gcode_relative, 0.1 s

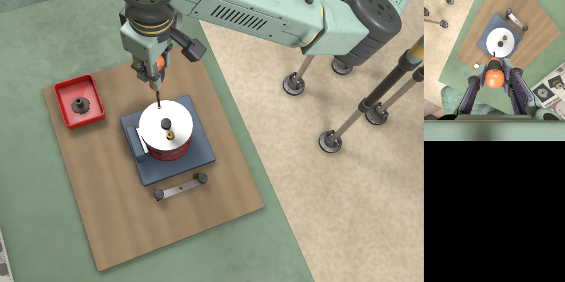R 813 39 1075, 0 0 -100, 87 49 0, 31. Base. Camera 941 377 1752, -21 -25 -95, -88 48 7

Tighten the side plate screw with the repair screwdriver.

G91 G1 X1.7 Y-0.5 Z-0.1 A0.0 B0.0 C-12.2 S0.3
